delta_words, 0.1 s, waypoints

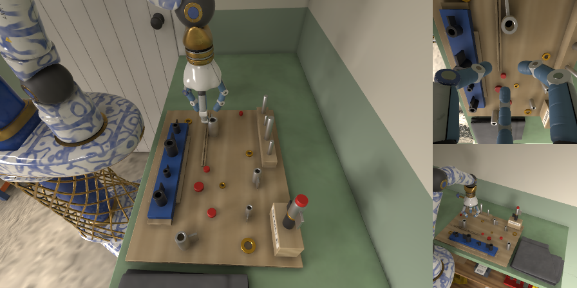R -44 385 445, 0 100 1, 85 0 -53, 42, tips 0 -29 147, 26 15 147, -25 15 147. Base. Camera 1402, -3 76 65, 100 4 0

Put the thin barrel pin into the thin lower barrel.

R right 60 away 20 ccw 8 open 1i500500500m500500500 B499500500
